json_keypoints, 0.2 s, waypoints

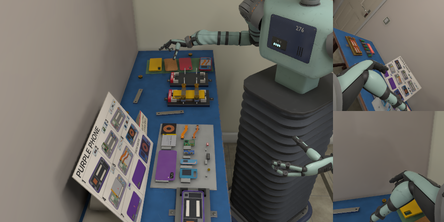R 195 -630 987, 79 3 -61, 28 -91 32, 60, tips 13 -10 103, 13 88 104, 5 37 63. L 417 292 1109, 17 -98 6, -95 -15 29, 81, tips 13 10 103, 18 -89 104, 3 -89 105. Base. Camera 984 622 1688, -42 -69 -59, -83 55 -5
{"right": {"points": [100.1, -634.0, 1059.5, 184.1, -593.8, 973.8, 206.5, -666.4, 999.2], "thumb": [12.8, -10.5, 103.3], "index": [12.8, 87.5, 104.3], "middle": [5.5, 36.8, 62.9]}, "left": {"points": [396.0, 409.6, 1102.0, 369.4, 284.1, 1123.3, 464.5, 299.3, 1094.1], "thumb": [12.7, 10.2, 103.3], "index": [17.8, -89.0, 104.3], "middle": [3.4, -89.5, 105.3]}, "base": [0.0, 0.0, 0.000]}

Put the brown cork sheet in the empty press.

{"right": {"points": [102.1, -674.6, 1048.0, 159.0, -642.7, 939.6, 191.7, -710.5, 966.2], "thumb": [12.6, -10.3, 103.3], "index": [13.2, 89.0, 104.2], "middle": [5.5, 36.8, 62.8]}, "left": {"points": [396.3, 409.3, 1102.1, 369.7, 283.8, 1123.4, 464.8, 299.0, 1094.2]}, "base": [0.1, 0.1, 0.000]}
